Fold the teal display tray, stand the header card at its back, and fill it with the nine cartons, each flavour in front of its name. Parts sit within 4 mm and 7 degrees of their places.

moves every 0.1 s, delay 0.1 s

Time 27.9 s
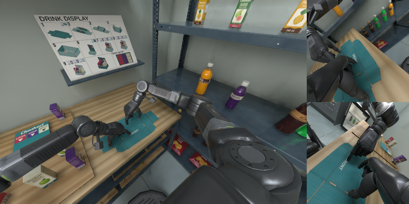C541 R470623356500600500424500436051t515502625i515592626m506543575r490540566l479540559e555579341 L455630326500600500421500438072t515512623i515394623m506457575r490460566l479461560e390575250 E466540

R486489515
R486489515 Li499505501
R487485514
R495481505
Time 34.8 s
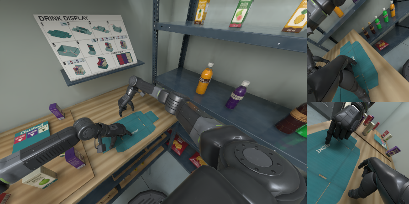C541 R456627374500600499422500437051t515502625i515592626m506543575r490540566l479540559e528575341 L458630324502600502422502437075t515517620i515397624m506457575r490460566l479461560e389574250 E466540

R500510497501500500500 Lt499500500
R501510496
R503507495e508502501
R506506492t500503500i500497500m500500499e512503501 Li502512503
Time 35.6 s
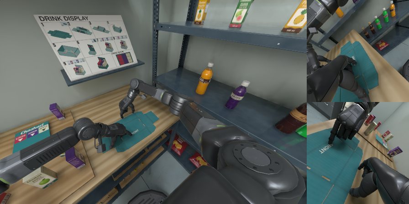C541 R457629371499600501422500438039t514511625i514585626m506543572r490540563l479540557e533577341 L458630324502600502422502437075t514517620i516397625m506457575r490460566l479461560e389574250 E466540

R503493496t500489500i501509500m500500497r500500497l501501498
R504487494t500486500i501511500m500500503r500500503l500500502 Li499512502
R504484492i502512499m500500505r499501504l500499504 Lt501500500i498511502
R505483490i502510499l500499504
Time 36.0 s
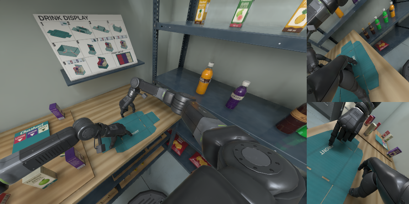C541 R459626370500600501421500438046t515505625i513587626m506543571r491540563l479540557e536577341 L459630324502600502422503437075t514517620i518398625m506457575r490460566l479461560e389574249 E466540

R505484492i501504500r500500502 Li498511502
R505486492i500499501 Li498511502
R506488491
R507491489 Li498511502
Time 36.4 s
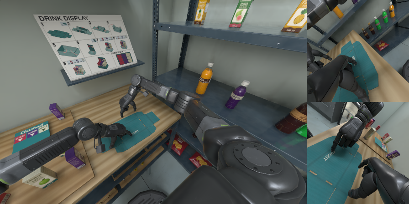C541 R461621368500600500422500438052t515502625i515594625m506544574r490540566l479539560e540575343 L458630324502600502422503438076t514518620i516398625m506457575r490460566l479461560e389575250 E466540

R509493488i500499500 Lt502500500
R510495486 Li498511502
R511497485
R511501484 Li498511502
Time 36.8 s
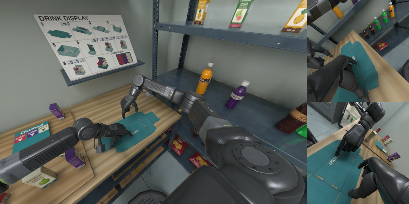C541 R465618362500600501422500437051t515502625i515592626m506544574r490540566l479539560e547575343 L459630324502600502422503438076t514518619i516398625m506457575r490460566l479461560e389575249 E466540

R510504485 Lt502499501
R509507487 Li498511502
R508509489
R506511490 Li498511502
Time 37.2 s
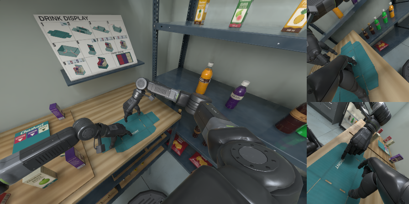C541 R469620357500600500422500437051t515502625i515592626m506544574r490540566l479539560e554577341 L459630324502600502422503438076t514518620i516398624m506457575r490460566l479461560e389575249 E466540

R505510492
R503505495
Li498511502
hold
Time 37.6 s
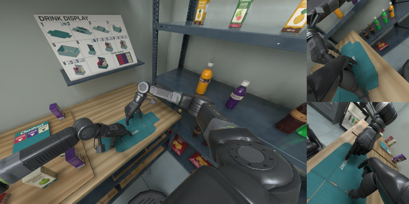C541 R471624354500600500422500437051t515502625i515592626m506544574r490540566l479539560e557579340 L459630324502600502422503438076t514518620i515398624m506457575r490460566l479461560e389575250 E466540

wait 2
R497497501
R493492506e493493503
R490488511
R487488515 Lt503499500
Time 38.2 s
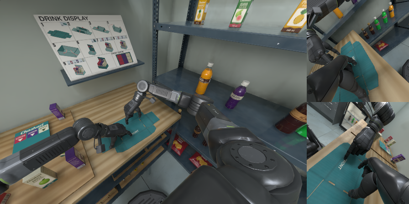C541 R470622356500600500422500437051t515502625i515592626m506544574r490540566l479539560e556578341 L458630324502600502422503438076t514518620i515398624m506457575r490460566l479461560e389575250 E466540

R486489515
R487485515
R493482507
R506482491
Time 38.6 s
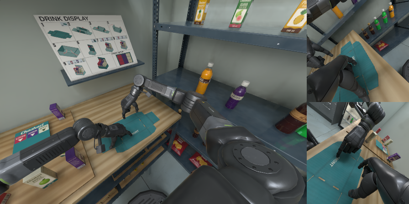C541 R465617362500600500422500437051t515502625i515592626m506544574r490540566l479539560e548575343 L459631324502600502422503438075t515517619i515398624m506457575r490460566l479461560e389575250 E466540

R519487474 L496504498t501500501
R530497463 L496495498
R534506457e548503490 L494489502
R534510455e548500487 L488490512t499498502
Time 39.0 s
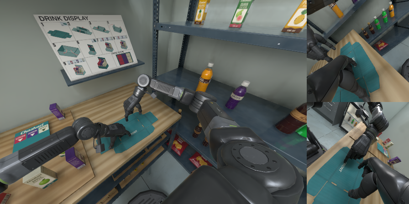C541 R474613351500600501422501437051t515502625i515592626m506544574r490540566l479539560e558575341 L458629324501600501422501437071t516517620i513406626m506457575r490460566l479461560e389574249 E466540

R534511455 L482494521t499496502i501492499
R532512458 L479498524t499496502i501487498
R527514464 L482502520i501488498
R520518473 L490507511i501494498
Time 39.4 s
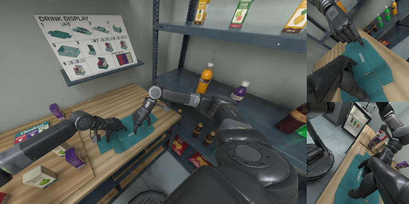C541 R487619334500600501422500437051t515502625i515592626m506544574r490540566l479539560e577575336 L450628332500600500422500437071t515513623i514398625m506457575r490460566l479461560e391573252 E466540

R513519482 L496511503t500499500
R506516490 L499511499
R502511495 L499508499
R501506498 L499508498
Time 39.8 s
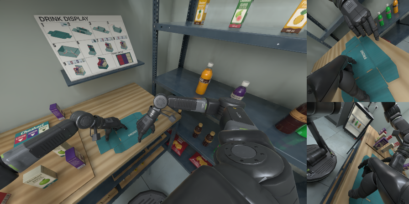C541 R492626328500600500422500437051t515502625i515592626m506544574r490540566l479539560e584575332 L449631335500600500422501437073t515514622i515394623m506457575r490460566l479461560e392575253 E466540

hold
Lt499497501
hold
Lt499496501
Lt500496501
R498499500 Lt500495501
hold
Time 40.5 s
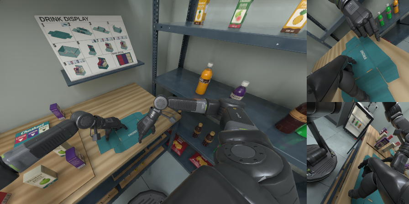C541 R492627328500600500422500437051t515502625i515592626m506544574r490540566l479539560e584576332 L449631335500600501422501437074t515514622i515395623m506457575r490460566l479461560e392575254 E466540

R498499501 Li501501500
Lt500495501i501503501
R499500500 Li500504501
Lt499495501i500506502
